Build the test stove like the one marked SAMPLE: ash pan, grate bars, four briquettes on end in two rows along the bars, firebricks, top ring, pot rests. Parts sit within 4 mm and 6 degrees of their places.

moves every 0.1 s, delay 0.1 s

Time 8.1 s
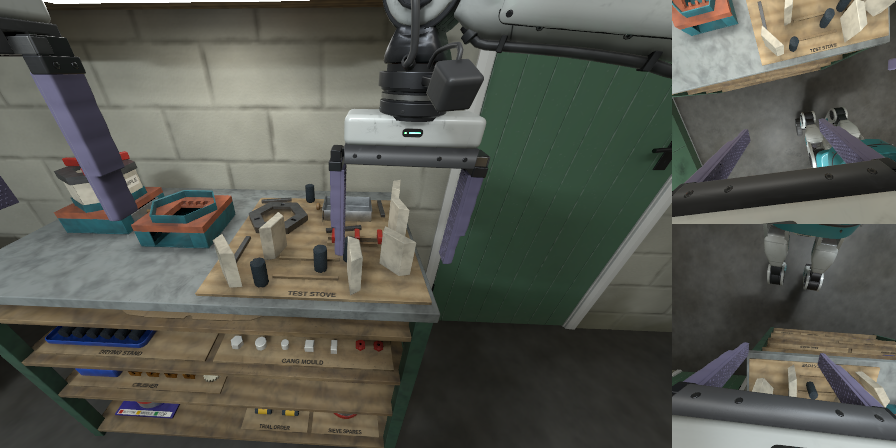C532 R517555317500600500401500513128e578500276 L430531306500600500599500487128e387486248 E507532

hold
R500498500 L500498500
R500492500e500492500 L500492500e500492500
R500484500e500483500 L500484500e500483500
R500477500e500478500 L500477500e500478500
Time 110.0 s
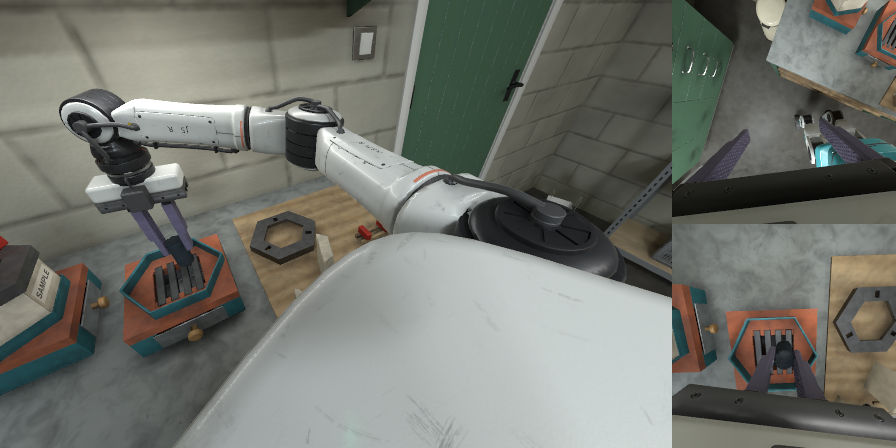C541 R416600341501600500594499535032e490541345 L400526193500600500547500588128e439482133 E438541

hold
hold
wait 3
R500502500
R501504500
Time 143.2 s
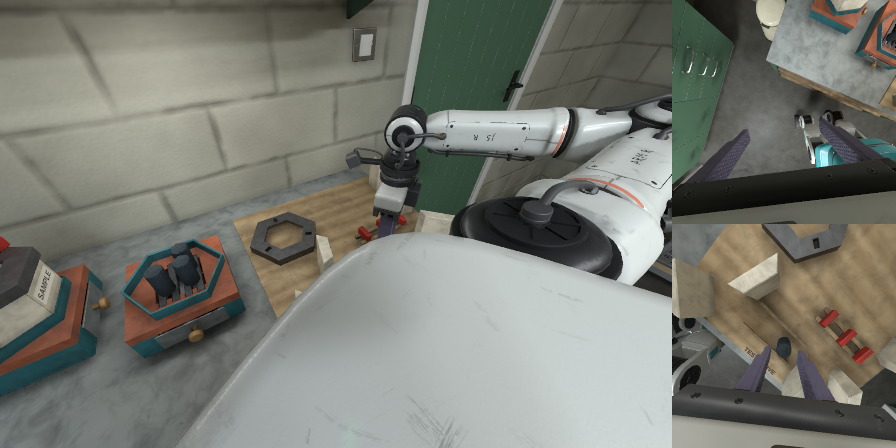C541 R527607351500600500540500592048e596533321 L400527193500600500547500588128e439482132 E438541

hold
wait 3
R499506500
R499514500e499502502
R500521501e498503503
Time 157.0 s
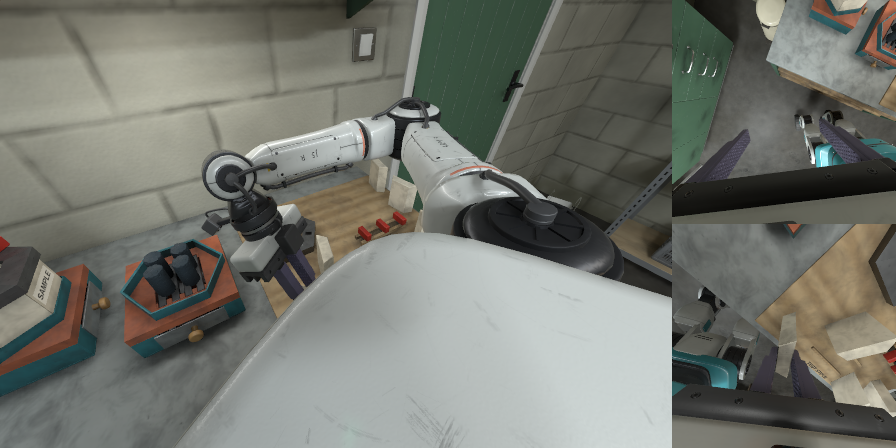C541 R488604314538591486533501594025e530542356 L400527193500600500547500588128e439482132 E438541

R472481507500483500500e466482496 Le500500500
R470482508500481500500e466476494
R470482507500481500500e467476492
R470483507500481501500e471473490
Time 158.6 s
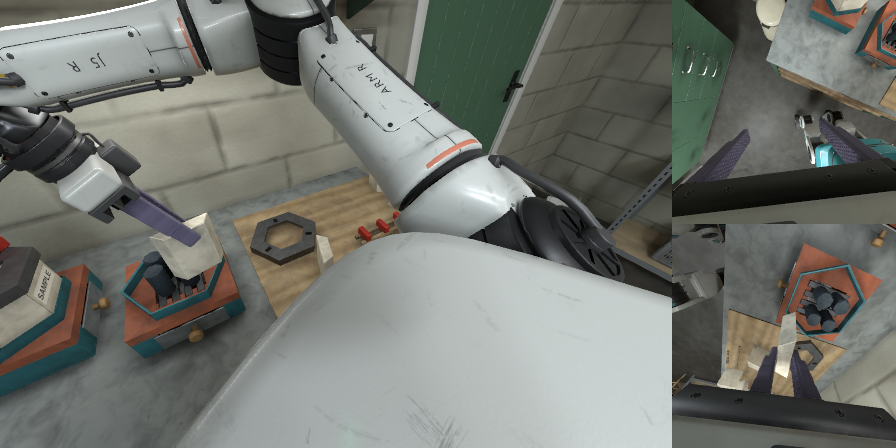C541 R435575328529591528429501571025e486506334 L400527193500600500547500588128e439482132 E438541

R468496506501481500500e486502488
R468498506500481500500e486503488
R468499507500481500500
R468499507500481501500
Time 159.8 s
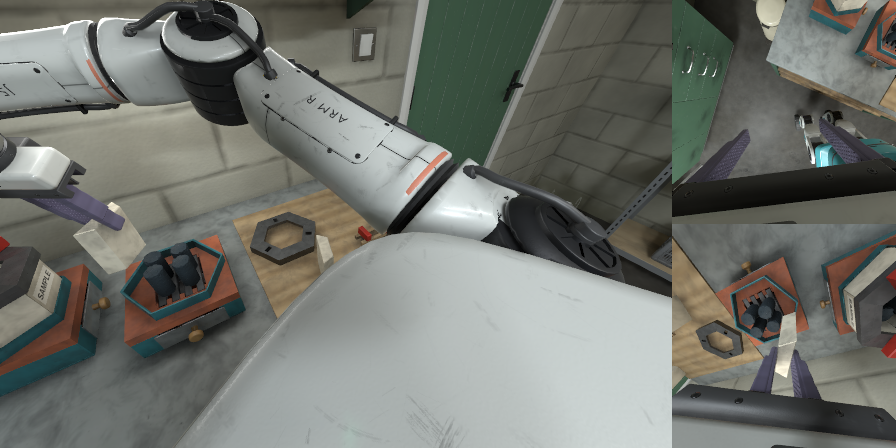C541 R397577335500591540400500500025e471514321 L400527193500600500547500588128e439482132 E438541

R501520500
R501513500
R500505499
R500500499
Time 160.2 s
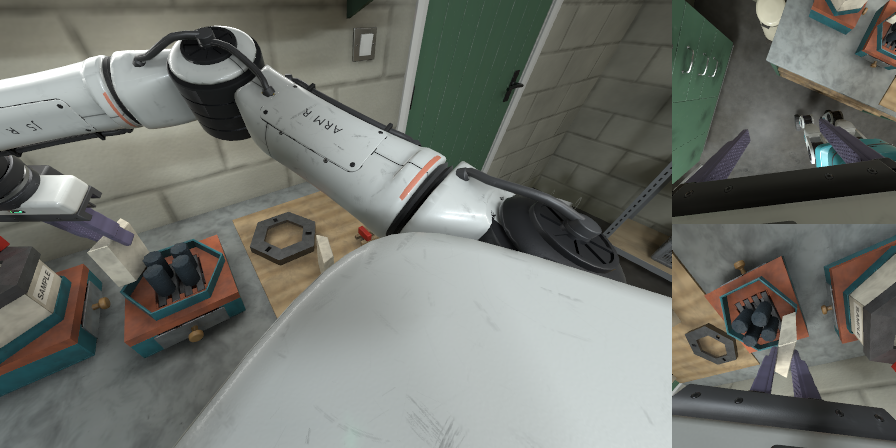C541 R397587335500591540400500499025e470518323 L400527193500600500547500588128e439482132 E438541

hold
hold
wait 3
R500501500501499500500
R500503501
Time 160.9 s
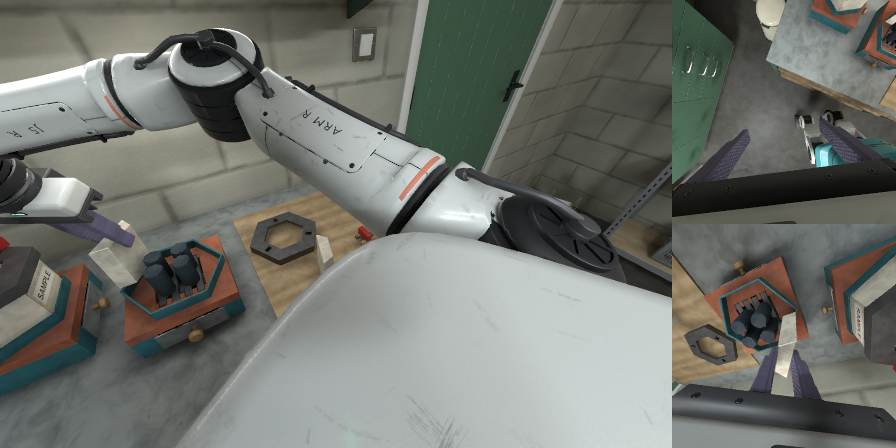C541 R397587335500591540400500499025e470518323 L400527193500600500547500588128e439482132 E438541

R500505501
R500507500
R500509500
R500511500
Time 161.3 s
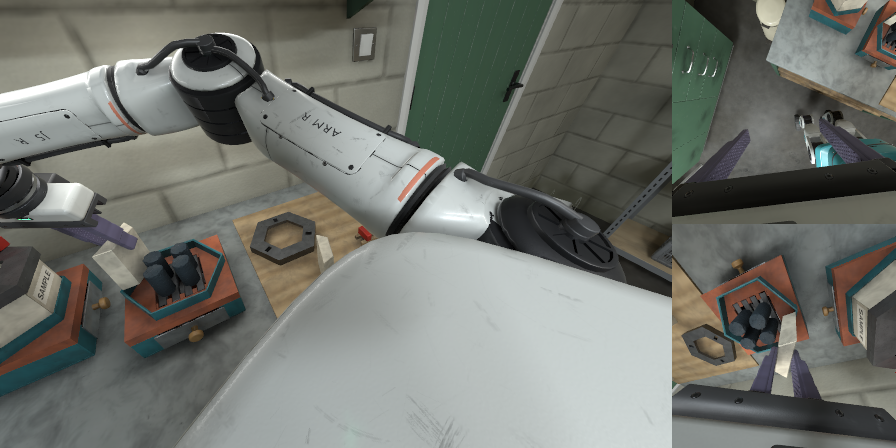C541 R396590336499591541400500498025e470519323 L400527193500600500547500588128e439482132 E438541

R500511500
R500508499
R500504499
hold
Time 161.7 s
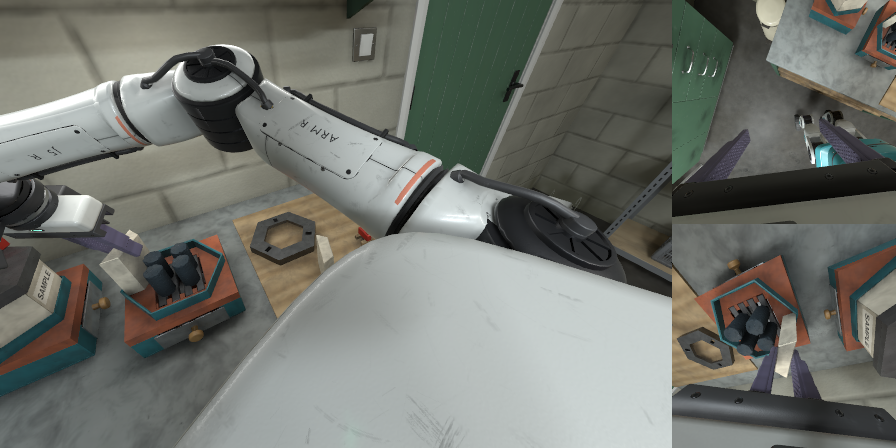C541 R396594336500591541400500498025e470521323 L400527193500600500547500588128e439482132 E438541

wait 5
R500500500500500500510
R500500500500500500508
hold
hold
hold
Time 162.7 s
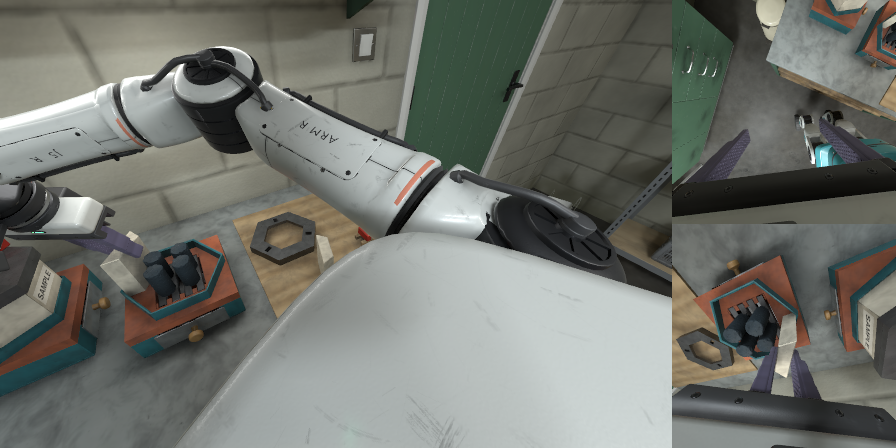C541 R396595336500591541400500498033e469522323 L400527193500600500547500588128e439482133 E438541

hold
R500497500
R500492500
R501484500500500500510
R503476501
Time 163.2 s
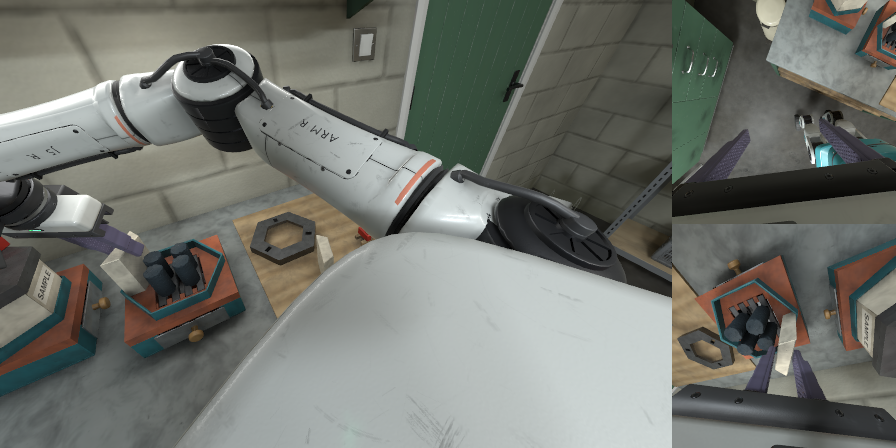C541 R396592336500591541400500498033e470520323 L400527193500600500547500588128e439482133 E438541

R511475503500503500500
R523481506499508500500
R536489510499512500500
R546497512498514500500
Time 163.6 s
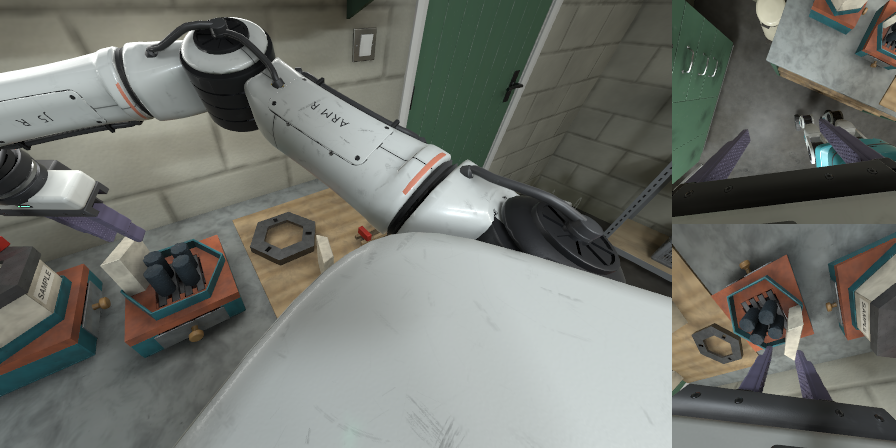C541 R402584337502591541400500504043e474515326 L400527193500600500547500588128e439482133 E438541

R551502513498516500500
R553504514498517500500
R553505514498517500500
R553506513498517500500
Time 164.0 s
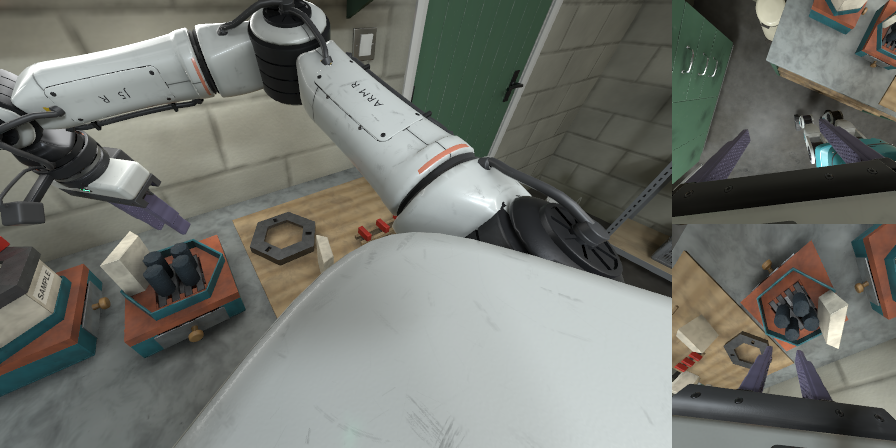C541 R426584343510592537404499529043e493512341 L400527193500600500547500588128e439482133 E438541

R553506513498517500500
R552506513498516500500
R552506513498516500500
R551505513498517500500
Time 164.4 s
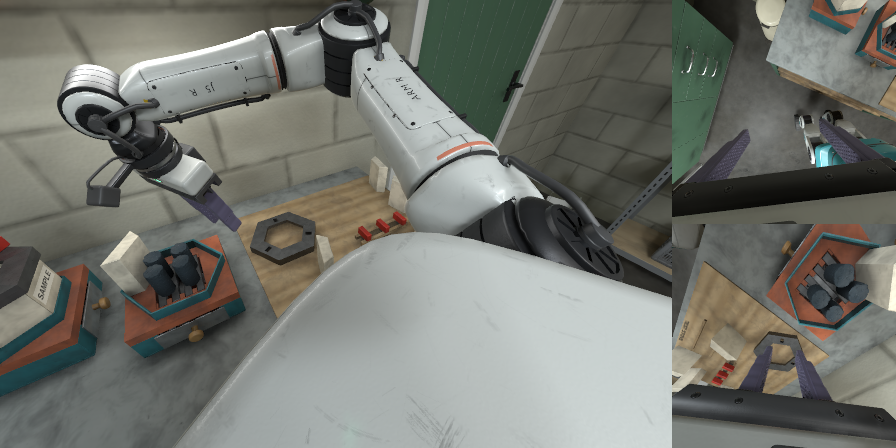C541 R446586348517593531413499549043e506514348 L400527193500600500547500588128e439482133 E438541

R551505513498517500500
R552505513498517501500
R552505513499516501500
R551506513499516501500
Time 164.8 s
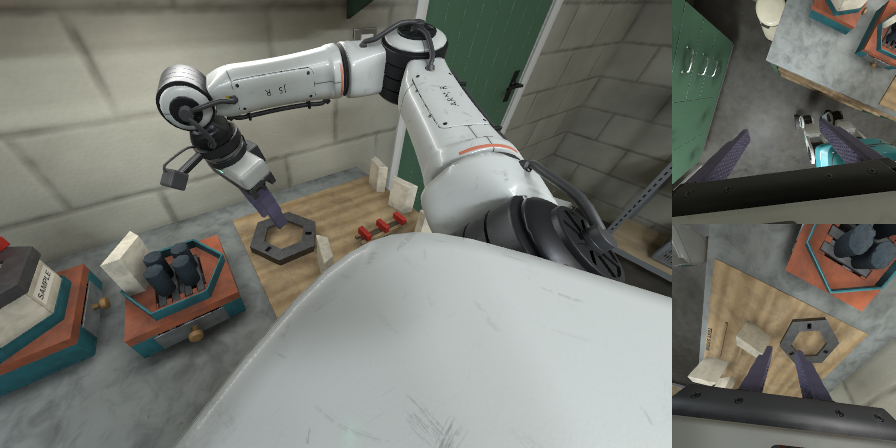C541 R469588354522595524428499570043e528519354 L400527193500600500547500588128e439482133 E438541

R550506512498516500500
R550505512499516500500
R551505512499517501500
R551505513499517501500
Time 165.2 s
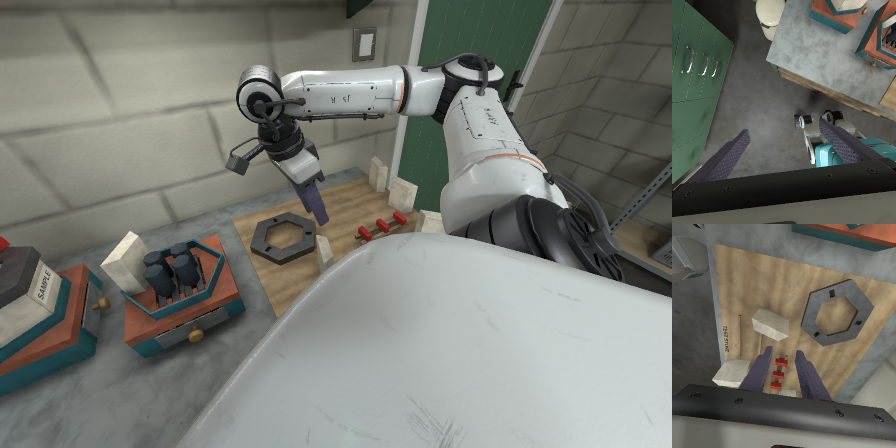C541 R491591359525596516448499585043e550529354 L400527193500600500547500588128e439482132 E438541

R545505512499514501500
R535504509500511500500
R528503507500509500500
R526502507500509500500e520508488 Le500500500
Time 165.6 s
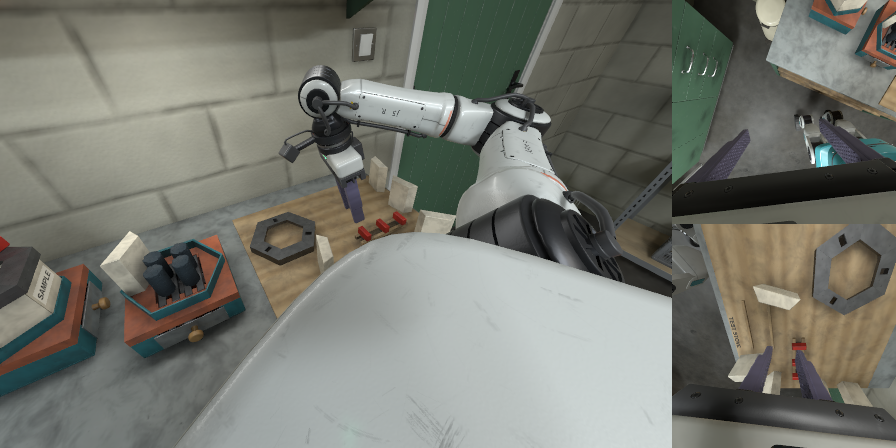C541 R511593364525596509467500595043e567541347 L400527193500600500547500588128e439482132 E438541

R535503510500511500500e525505484
R545505512500514501500e532504477
R549505512500516502500e534500473
R550505513500516502500e532494472
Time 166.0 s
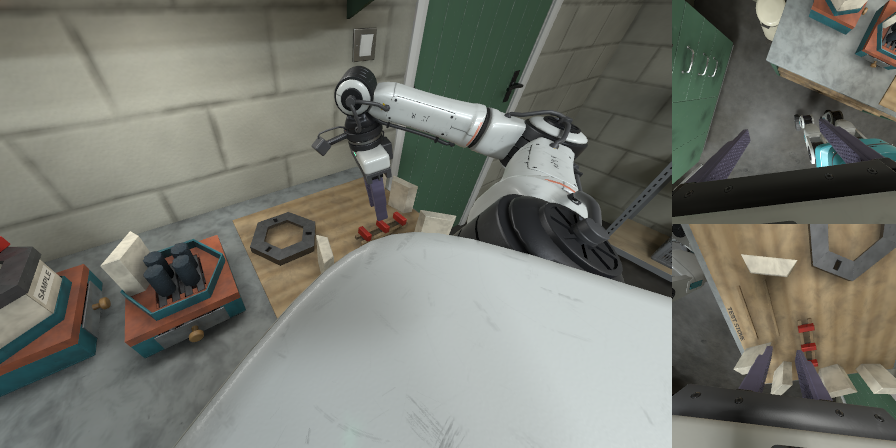C541 R529595368524597503488500599043e583544336 L400527193500600500547500588128e439482132 E438541

R549505513500516501500e527488474
R549505513500516501500e524483475
R548505513501516501500e519478475
R546505512501515501500e514474480
